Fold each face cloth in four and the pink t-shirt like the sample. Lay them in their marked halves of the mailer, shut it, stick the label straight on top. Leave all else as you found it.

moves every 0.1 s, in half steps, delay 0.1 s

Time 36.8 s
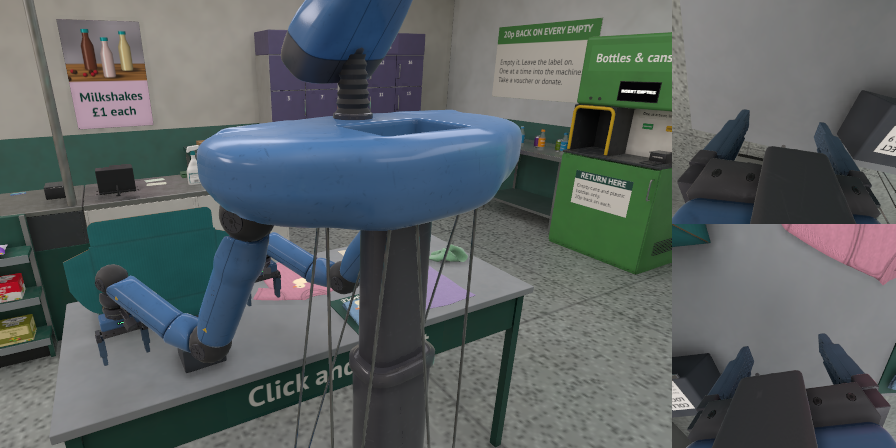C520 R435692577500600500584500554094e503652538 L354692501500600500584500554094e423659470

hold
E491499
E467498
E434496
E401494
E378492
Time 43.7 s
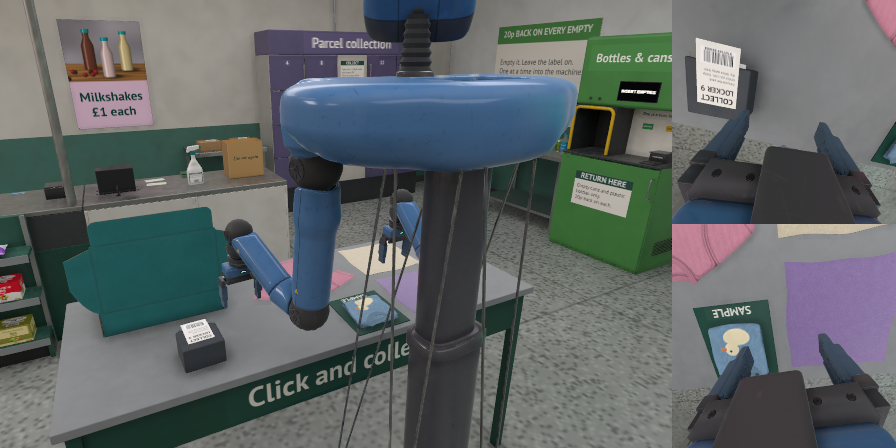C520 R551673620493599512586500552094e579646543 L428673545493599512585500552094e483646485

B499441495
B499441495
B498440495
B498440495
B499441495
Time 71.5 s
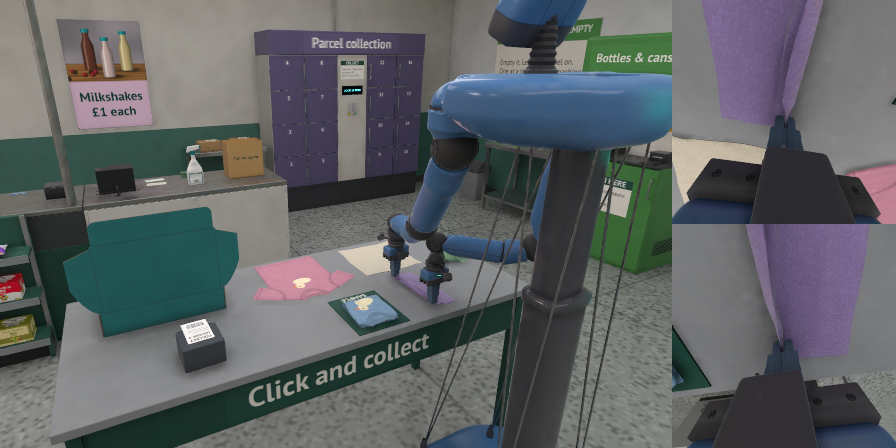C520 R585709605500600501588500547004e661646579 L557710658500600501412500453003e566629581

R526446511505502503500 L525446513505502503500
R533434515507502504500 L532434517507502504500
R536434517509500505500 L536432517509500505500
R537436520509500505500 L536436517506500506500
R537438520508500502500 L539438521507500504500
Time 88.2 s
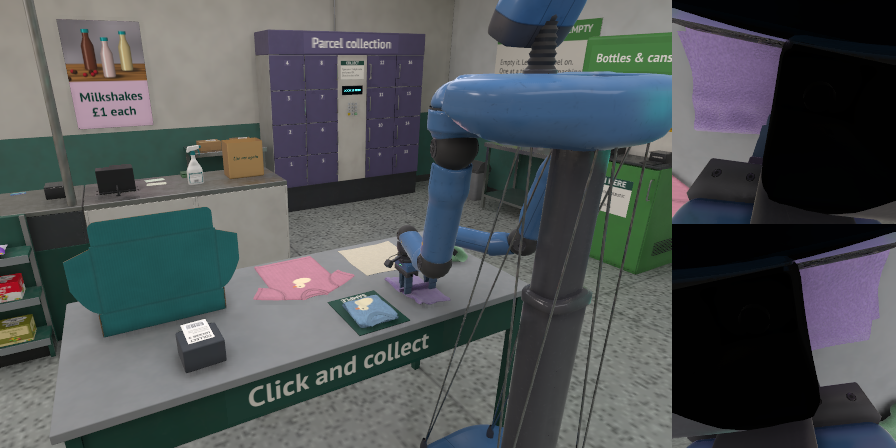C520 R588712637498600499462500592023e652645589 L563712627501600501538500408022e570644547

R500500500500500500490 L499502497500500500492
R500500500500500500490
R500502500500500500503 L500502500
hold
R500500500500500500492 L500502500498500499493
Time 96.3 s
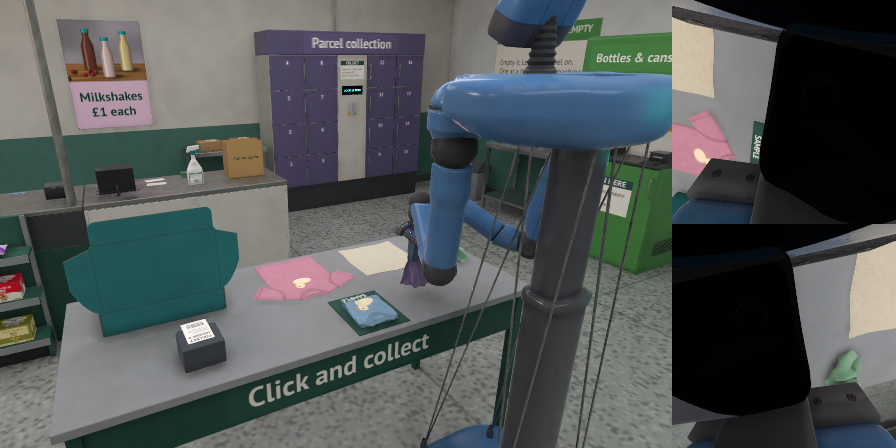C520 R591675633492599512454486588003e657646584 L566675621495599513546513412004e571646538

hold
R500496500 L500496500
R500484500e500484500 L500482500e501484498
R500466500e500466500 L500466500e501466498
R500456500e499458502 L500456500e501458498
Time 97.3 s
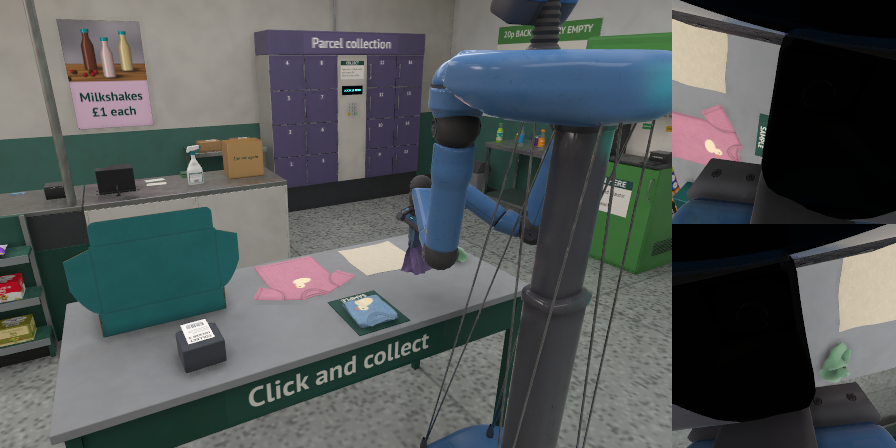C520 R591661633492599512454486588003e657632584 L566661620495599513546514412004e571632538

hold
hold
hold
L500498500
B499499500
B495495500
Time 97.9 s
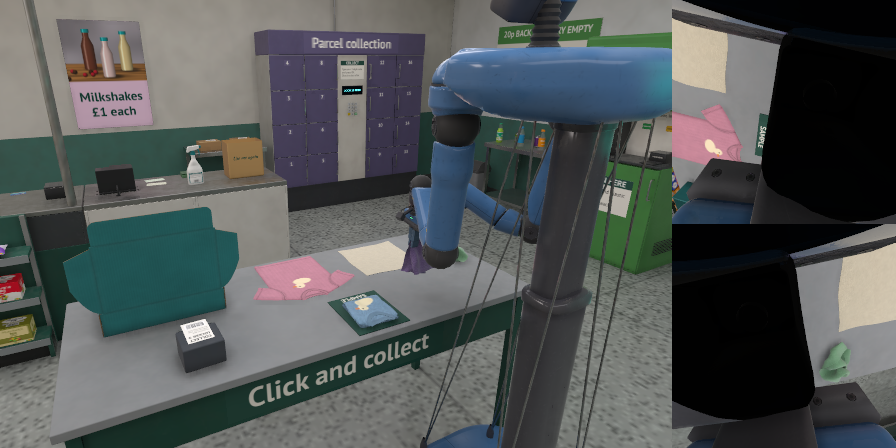C520 R591661633492599512454486588003e657632584 L567662620495599513546513412004e571632538

B489487500
B482479500
B477473500
B473469500
B471466501
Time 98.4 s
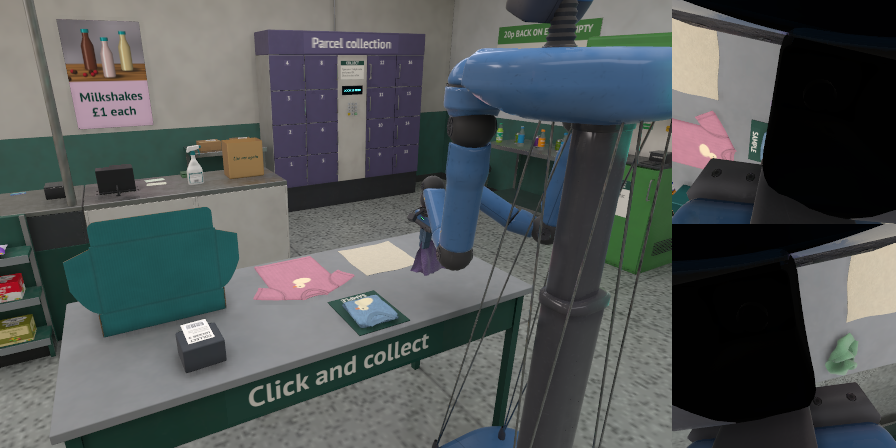C520 R606661630492599512454486588003e672632581 L582662617495599513546513412004e587632535

B471466501
R497500501 B473467500
B475471500
B479475500
B484481500
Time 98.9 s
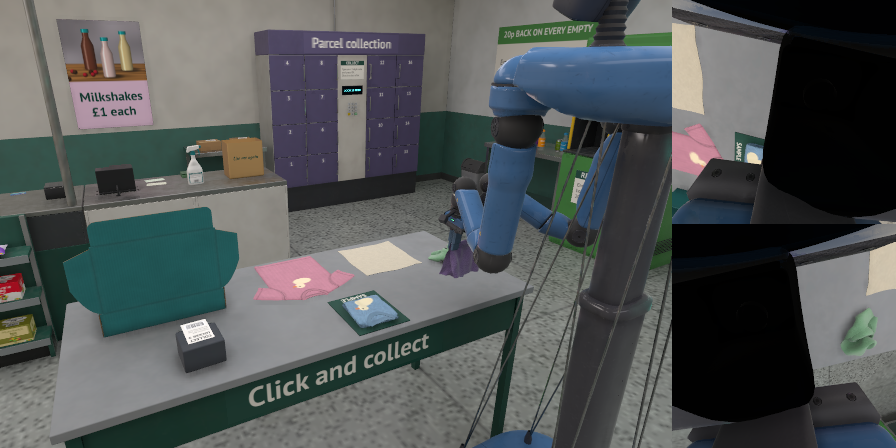C520 R628661625491599512454486588003e694632576 L604661612495599513546514412004e609632530

B490488500
hold
B499497500
L492502502501500498500 B500492500
B500484501
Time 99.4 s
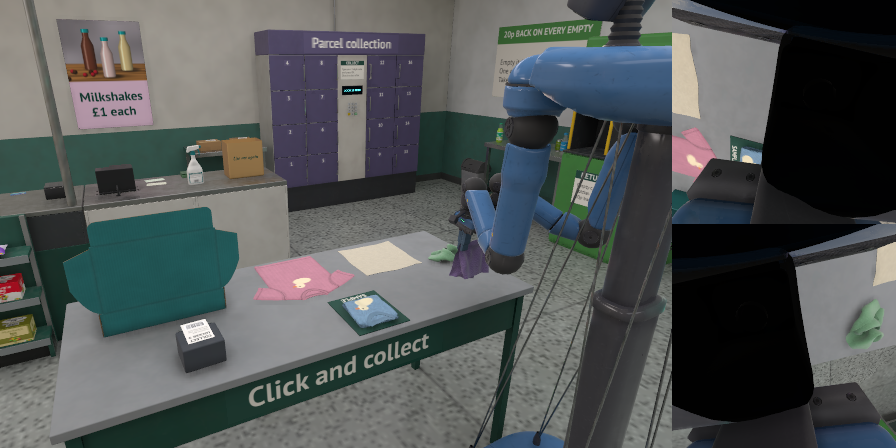C520 R632661624492599512454486588003e700632575 L608662612496599513546514412004e614632530

B500478500
B500471500
B500466500
B500461500
B500457500
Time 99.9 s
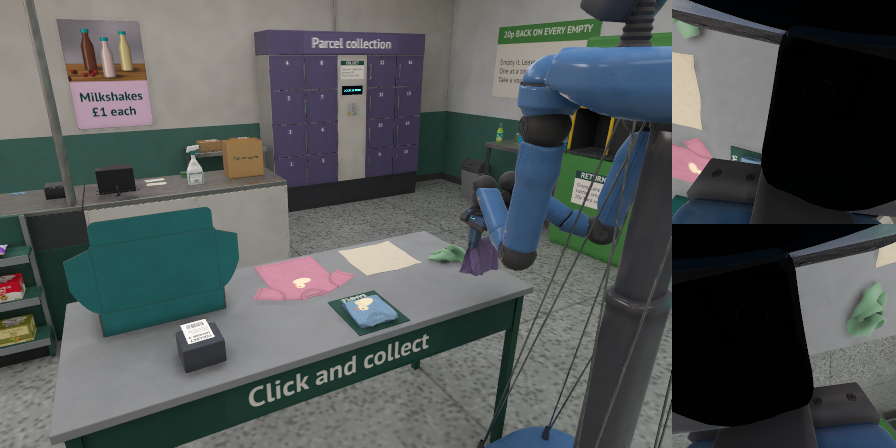C520 R648661632492599512454486588003e714632583 L624661620495599513546514413004e628632537

B500453500
B500451501
B500447500
B500444500
B500442500
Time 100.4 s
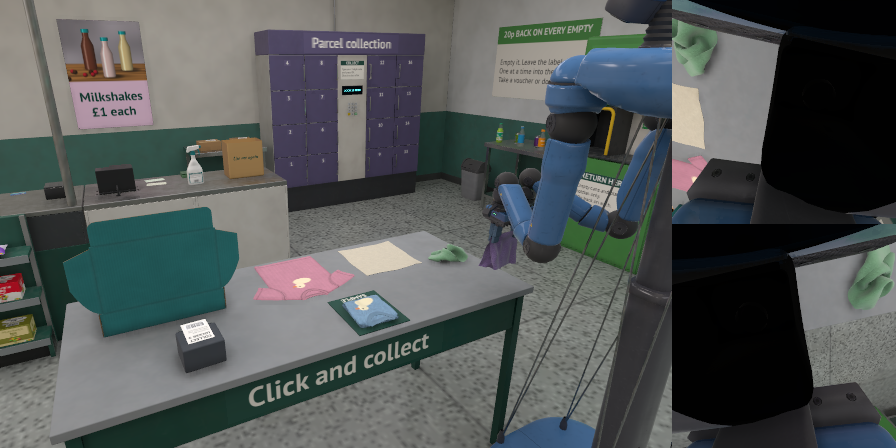C520 R673661646492599512454486587003e739632597 L648661633495599513547514413004e654632551

B500442500
B500441500
B500441501
B500442501
B500444500
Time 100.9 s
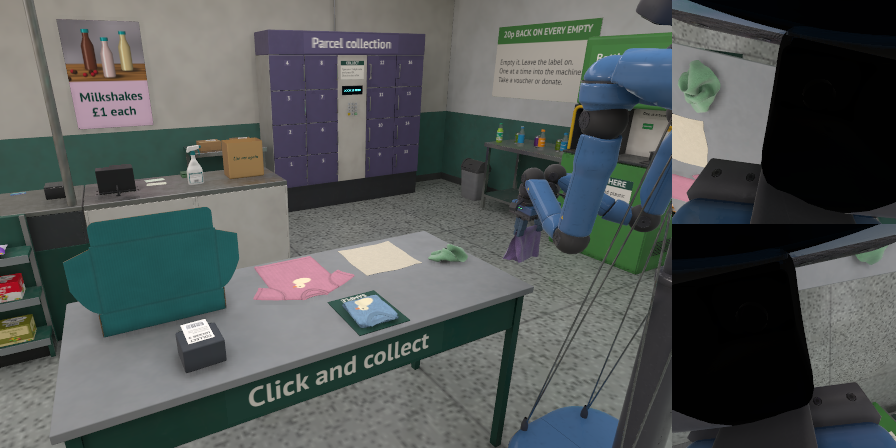C520 R701661661492599512454486587003e768632612 L677661649495599513547514413004e683632566

B500447500
B500450500
L496500498 B500453500
B500457500
B500461500
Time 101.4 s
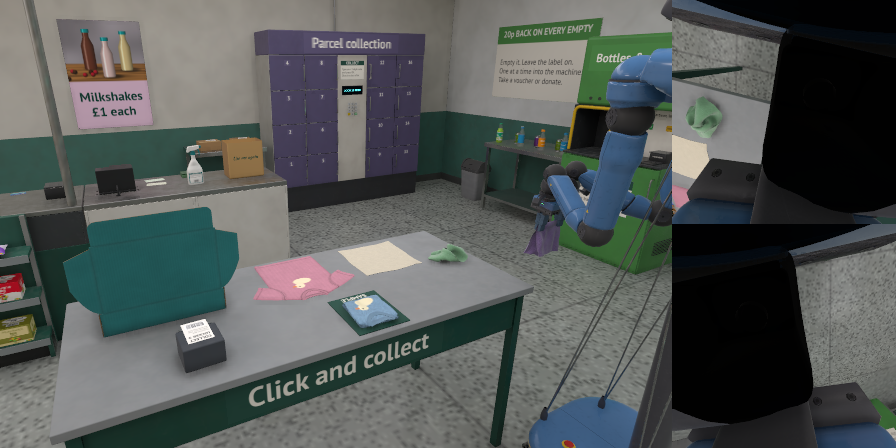C520 R726661674491599512454486587003e792632625 L702661662495599513547514413004e707632579

B500466500
B500472500
B500478500
B500484500
B500490500
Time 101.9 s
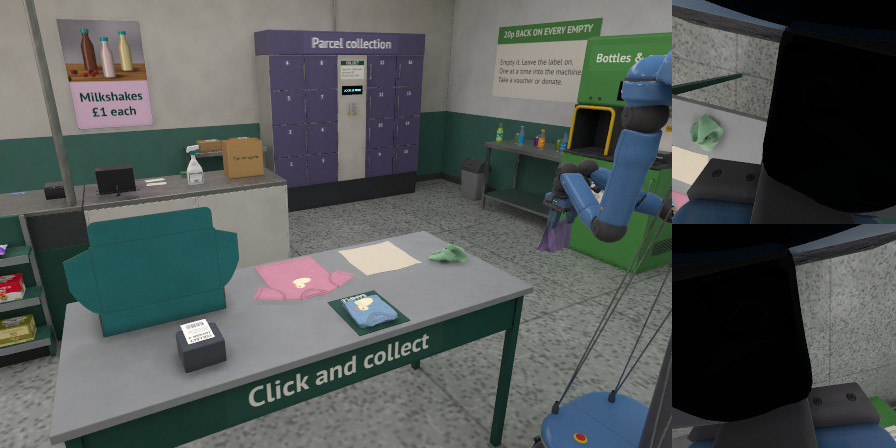C520 R739661681491599512454486587003e805632632 L715661669495599513547514413004e719632586

hold
B500498502
B500496504
B500492506
B500489508
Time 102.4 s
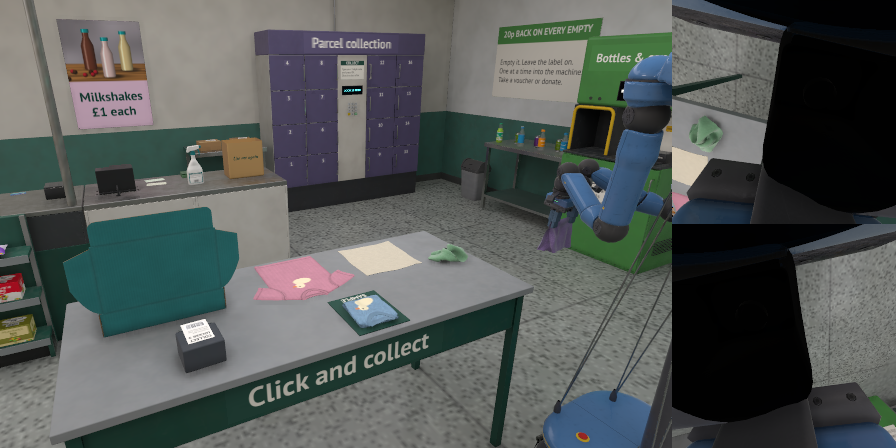C520 R739661681492599512453486587003e806632633 L715662668495599513547514413004e721632586

B500485511
B500482514
B500480516
B501477519
B501474521
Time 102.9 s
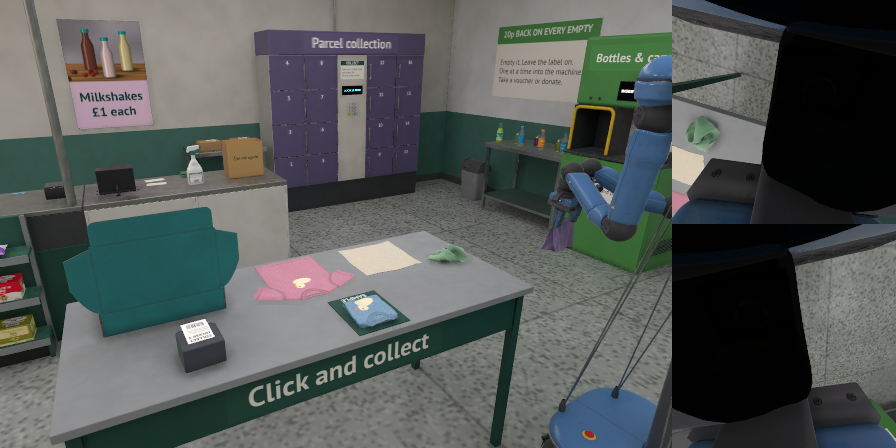C520 R743661684491599511449486585003e811632638 L719661670495599513552514416004e728632588

B501472523
B500469525
B501466528
B501463530
B501461531
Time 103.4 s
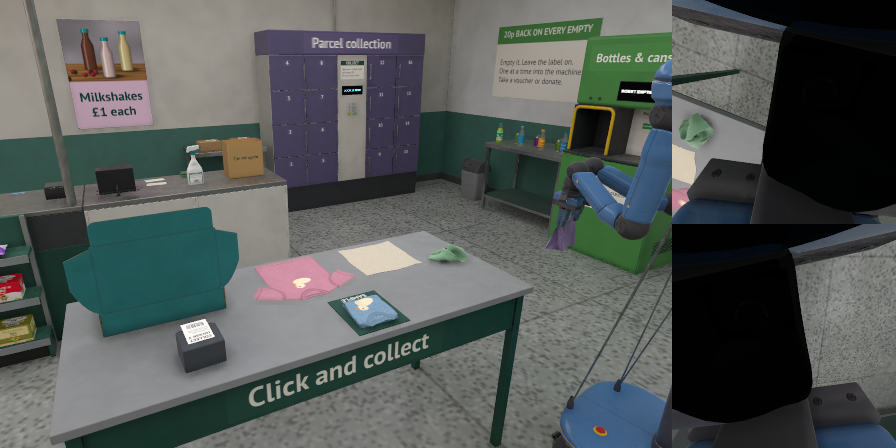C520 R748661690490599510440486578003e822632653 L726661673493599512561514422004e745632593

B501458533
B502456535
B502454537
B502452539
B502450541
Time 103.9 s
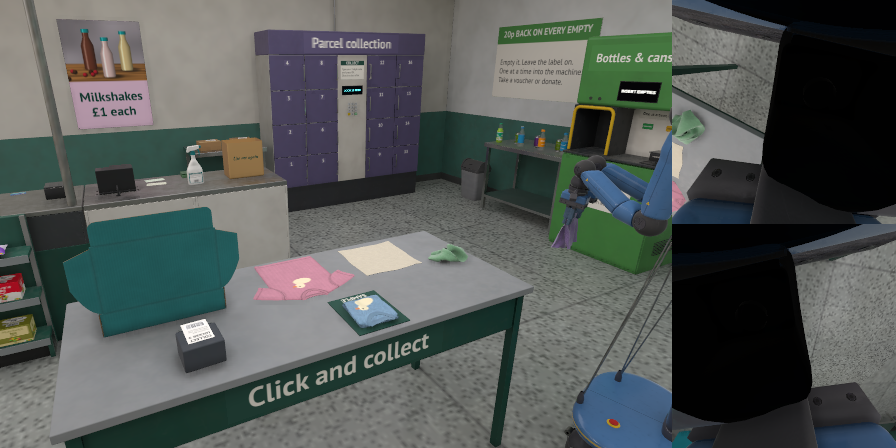C520 R754661697489599509430486570003e831632667 L734661678492599511570514430004e761632600

B502448542
B502446543
B502445544
B502444546
B502442547
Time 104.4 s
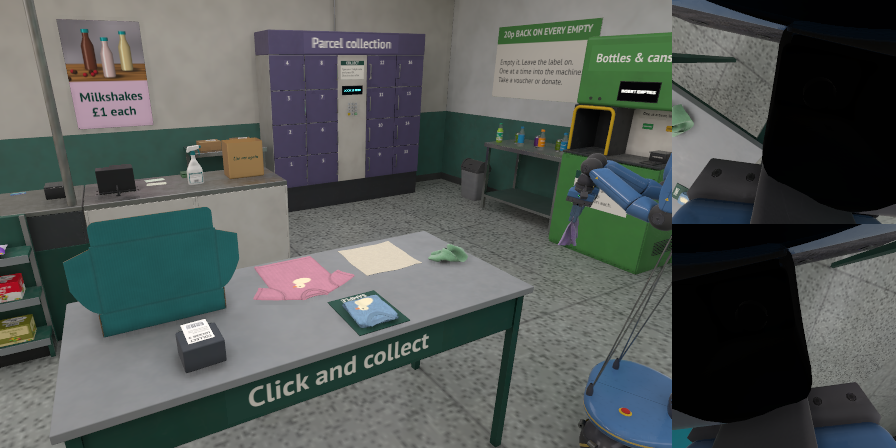C520 R760661708487599507420486558003e841632691 L744661685490599510581514442004e783632613

B503441548
B503440548
B503439549
B503439549
B503438550
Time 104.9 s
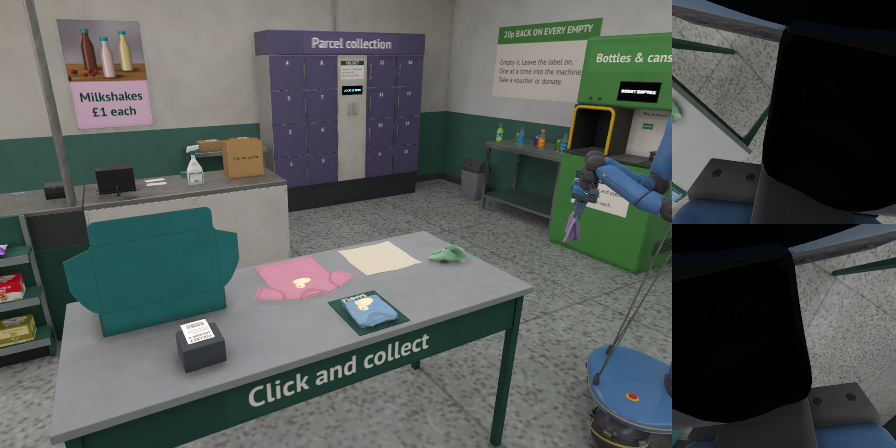C520 R765661721486599504410486542003e847632719 L753661696488599508590514459004e805632631

B503438550
B503437551
B503438551
B503438550
B503438550
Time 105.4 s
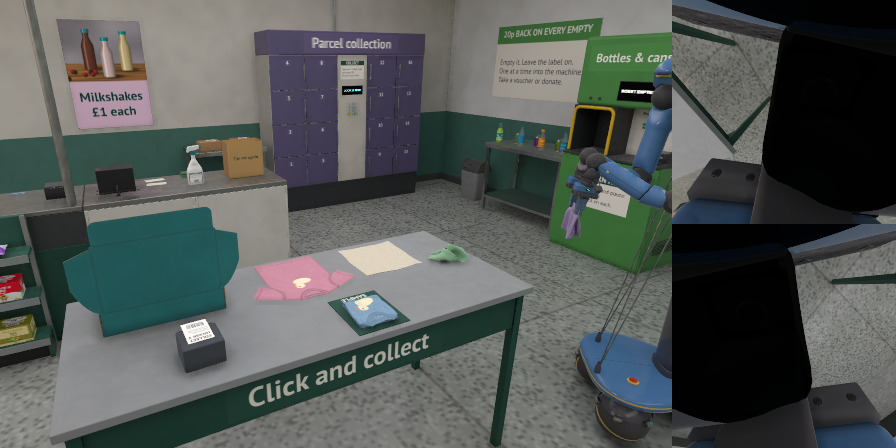C520 R767661736485599501403486522003e847632755 L761661710487599505597514479004e827632660

B503438550
B502439550
B502440548
B503440548
B503441547
